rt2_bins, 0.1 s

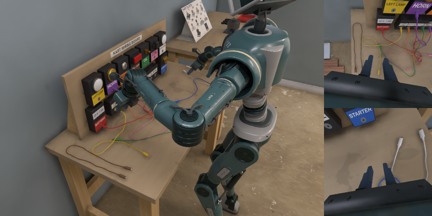R 464 -414 70, 58 -3 -82, -6 -100 -1, 28. L 444 367 274, 48 -12 -87, -25 -97 0, 28. Base. Camera -104 1018 882, 39 -71 -59, -88 -48 -1

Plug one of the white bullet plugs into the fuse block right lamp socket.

0 138 114 127 127 123 104 190 128 128 128 128 128 128 191 128 128 128
